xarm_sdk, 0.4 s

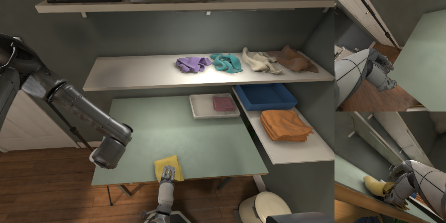R 371 -18 840, 81 -20 -56, 54 -13 83, 44, tips 14 21 134, 25 81 136, 7 81 135, -11 82 132. L 389 236 983, -5 -7 -100, -50 -86 9, 33, tips 15 -26 134, 25 -75 136, 7 -75 135, -11 -75 131. Base. Camera 131 -4 1622, 65 -4 -76, -6 -100 0
right.set_servo_cartesian([371.4, -18.1, 840.5, 123.9, 0.0, 76.1])
right.set_gripper_position(364)
right.move_thumb(13.7, 20.6, 134.0)
right.move_index(24.9, 81.1, 135.8)
right.move_middle(6.7, 81.2, 135.0)
right.move_ring(-11.3, 82.1, 131.7)
left.set_servo_cartesian([389.4, 235.5, 982.5, 175.0, 0.1, -30.0])
left.set_gripper_position(268)
left.move_thumb(14.6, -26.1, 134.0)
left.move_index(24.9, -74.9, 135.6)
left.move_middle(6.8, -75.2, 135.5)
left.move_ring(-11.5, -75.4, 130.9)
base.move(0.0, 0.0, 0.0)

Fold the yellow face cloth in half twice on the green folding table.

right.set_servo_cartesian([366.9, -18.5, 833.7, 123.9, 0.0, 76.1])
right.set_gripper_position(272)
right.move_thumb(14.7, 25.6, 134.0)
right.move_index(24.9, 74.7, 135.2)
right.move_middle(6.7, 76.2, 135.0)
right.move_ring(-11.3, 74.8, 131.7)
left.set_servo_cartesian([389.2, 235.6, 982.6, 174.9, 0.0, -29.9])
left.set_gripper_position(272)
left.move_thumb(14.6, -25.8, 134.4)
left.move_middle(6.7, -75.6, 135.5)
base.move(0.1, 0.0, 0.0)
